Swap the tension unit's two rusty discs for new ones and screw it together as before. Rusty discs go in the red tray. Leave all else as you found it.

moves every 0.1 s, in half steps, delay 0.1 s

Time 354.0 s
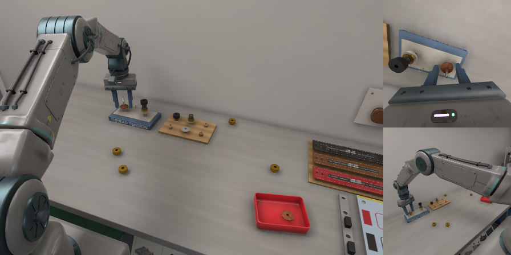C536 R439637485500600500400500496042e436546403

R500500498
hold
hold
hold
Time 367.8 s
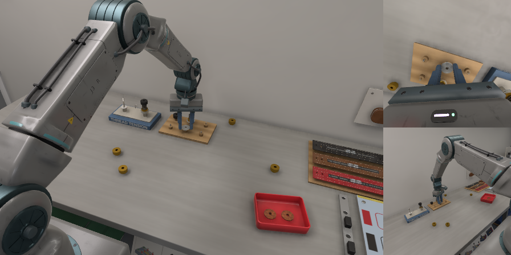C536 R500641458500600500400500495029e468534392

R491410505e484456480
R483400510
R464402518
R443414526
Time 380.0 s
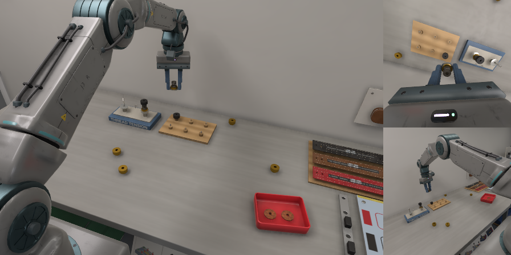C536 R486611476500600500400500495029e459533395

R391500521
R391500521
R391502521
R393504521
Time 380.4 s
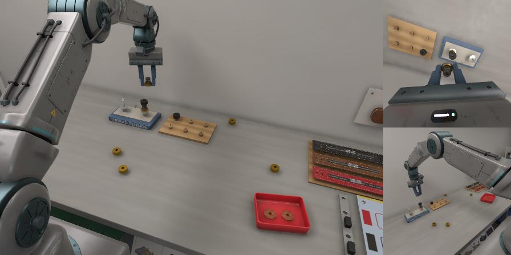C536 R465610480500600499400500495029e447532396

R408508518
R426514514
R455516509
R477516504
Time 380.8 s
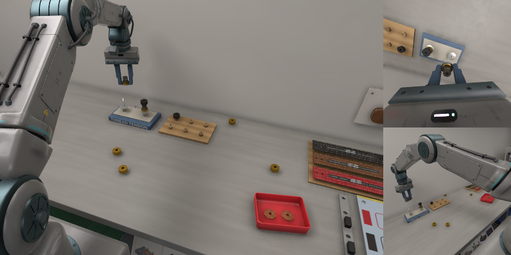C536 R442612484500600499400500495029e438535399

R492512501
hold
R502502500
R502500500
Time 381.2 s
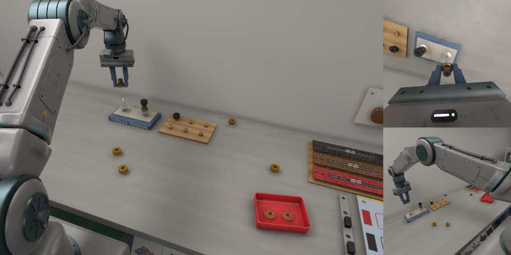C536 R439615485500600499400500495029e436537400

hold
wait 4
R500508500
R500520500
R500536498
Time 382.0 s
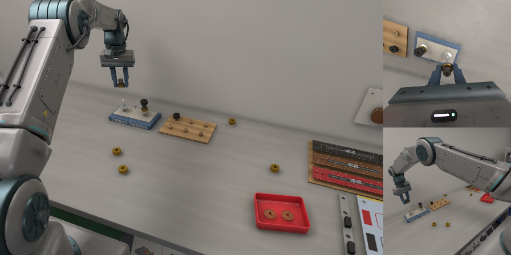C536 R439615485500600500400500495029e436537400

R500546498
R500542498
R500528500
R500514500
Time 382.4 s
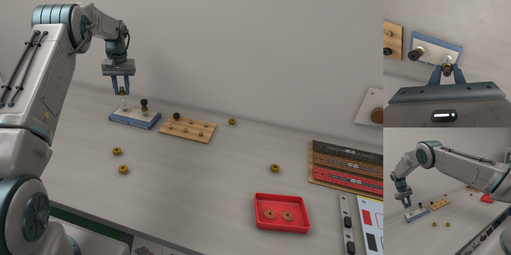C536 R439624485500600499400500495029e436540401

R500508500
hold
hold
hold
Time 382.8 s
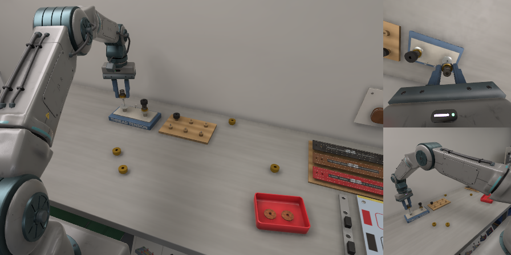C536 R439626485500600499400500495029e436541401

R502502500
R502508500
R500512498
R500512498
R500510500
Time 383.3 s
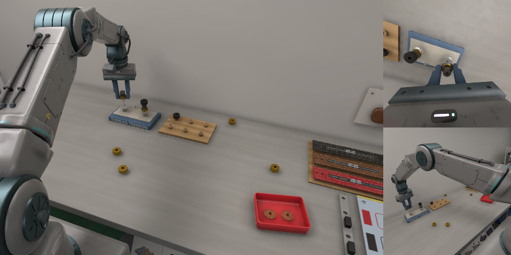C536 R440628485500600499400500495029e436542402

R500510500
R500510500
R500510500
R500512500
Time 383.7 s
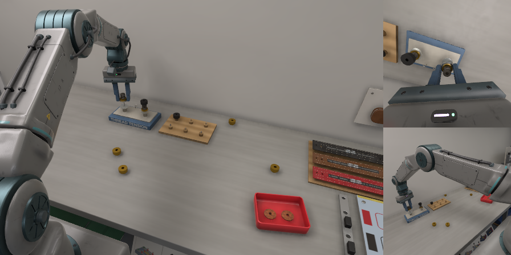C536 R439630485500600499400500495029e436543402

R500512500
R500512498
R500510498
R500510500
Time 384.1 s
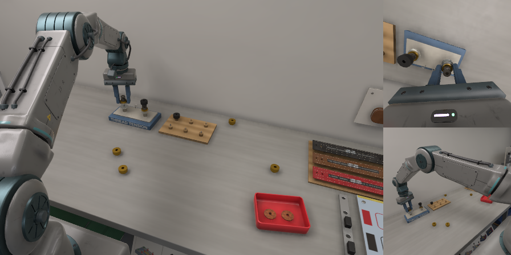C536 R439632485500600499400500495029e436544403

R500510500
R500512500
R500512500
R500508500
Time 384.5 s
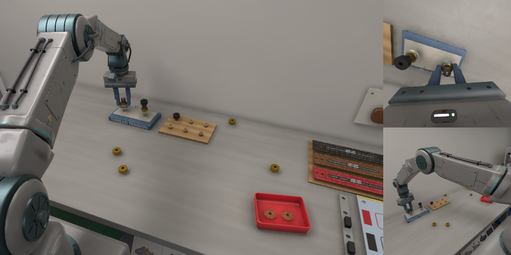C536 R439635485500600499400500495029e436545403

hold
hold
R500500498500500500513
hold
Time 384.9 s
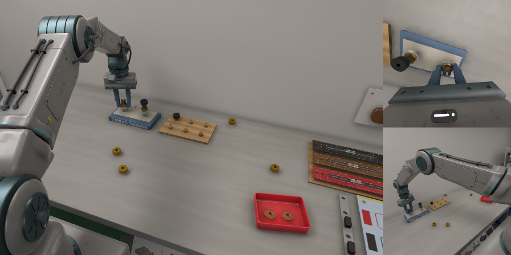C536 R439636485500600500400500495029e436546403

hold
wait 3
R502490500
R502478500
R500460500
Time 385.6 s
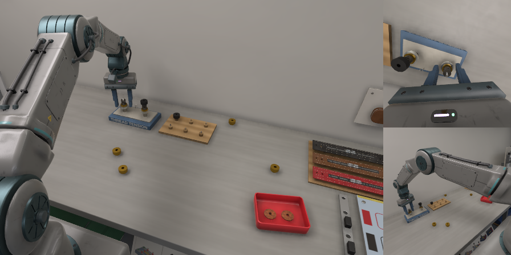C536 R439635485500600499400500495042e436545403

R502448500
R514442498
R535446496
R565462491
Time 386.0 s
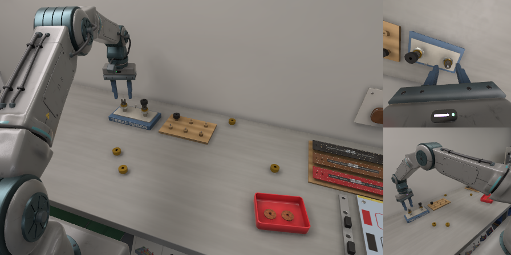C536 R441625485500600500400500495042e437540401

R592478488
R604492483
R606498483
R606500485
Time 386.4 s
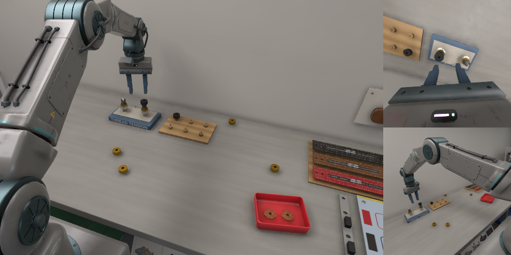C536 R458620482500600500400500495042e446536399

R606504485
R602518485
R592534486
R568550489
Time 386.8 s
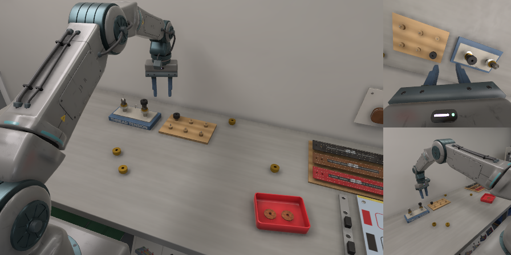C536 R478620479500600500400500495042e458539398

R541554494
R516544498
R506528499
R500514500
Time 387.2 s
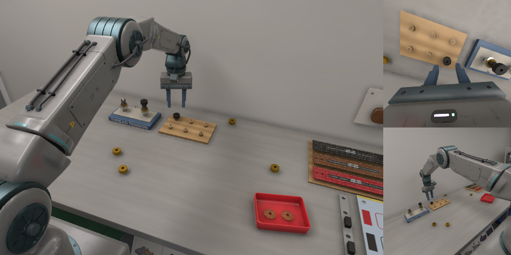C536 R491631477500600499400499495042e464545399

R500508500
hold
hold
hold
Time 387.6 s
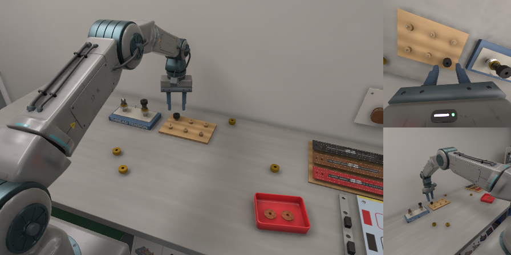C536 R491634477500600500400500495042e464546399

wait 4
R500508500
R500516498
R498528498
R498534498
R500530500e493516505
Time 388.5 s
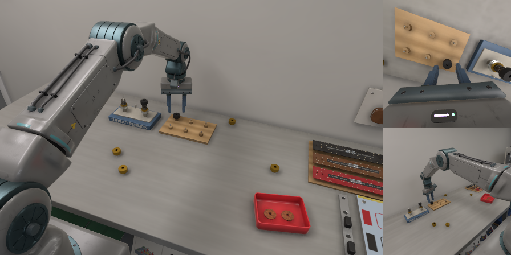C536 R491637477500600500400500495042e464548400

R500518500
R500510500
R500506500
hold
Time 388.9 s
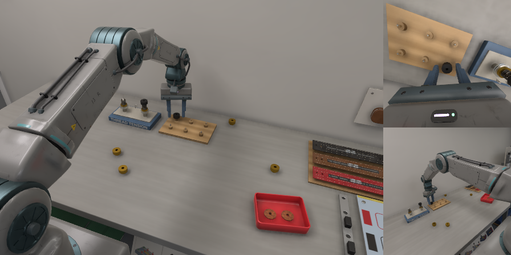C536 R491642477500600500400500495042e463550401

hold
R500500500500500500477
hold
hold
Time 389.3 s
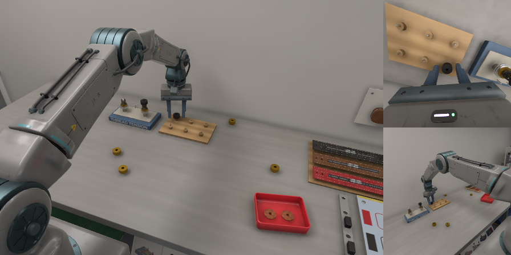C536 R491642477500600500400500495035e463551401

hold
hold
R500500500500500500494
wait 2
R500490500
R500478500
R498456500
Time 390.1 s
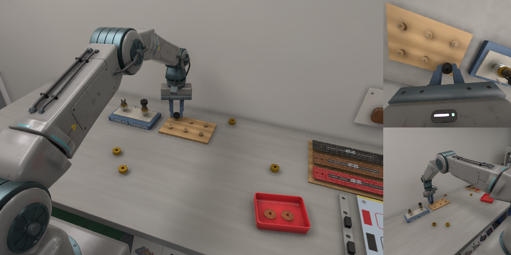C536 R491641477500600500400500495024e463550401

R496438500
R490418501
R478406502
R457408507
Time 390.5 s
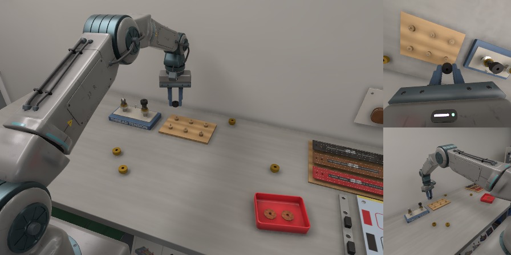C536 R490626477500600500400500495024e462543399

R439422510
R418448513
R404474514
R396492517500500500500
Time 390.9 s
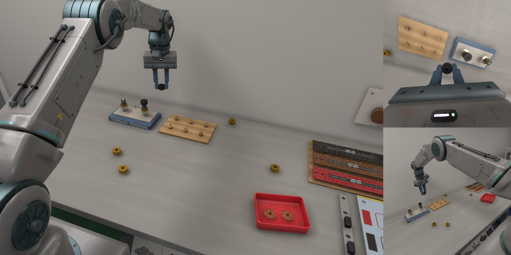C536 R475612480500600500400500495024e455535397

R394498517
R396502515
R400504515
R414510513
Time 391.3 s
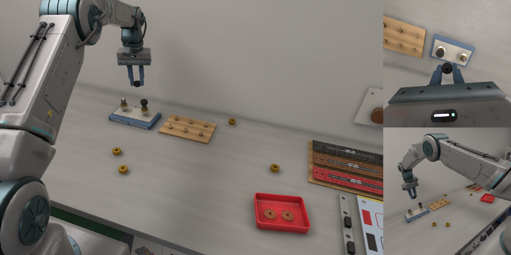C536 R455611483500600500400500495024e443534398

R435516509
R461518506
R481516504
R492510501
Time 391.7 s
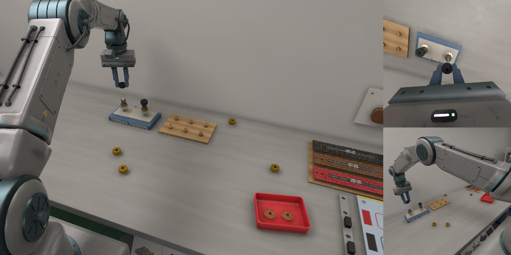C536 R440615485500600499400500495024e436536399

hold
hold
R502500500
hold
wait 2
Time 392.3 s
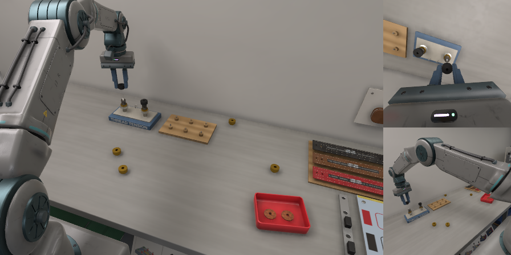C536 R439616485500600500400500495024e436537400

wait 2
R500508500
R500518498
R500530498
R500536500
R500534500
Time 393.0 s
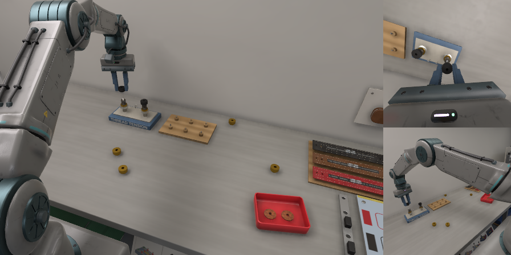C536 R439619485500600500400500495024e436538400

R500528500
R500518500
R500514500
R500510500
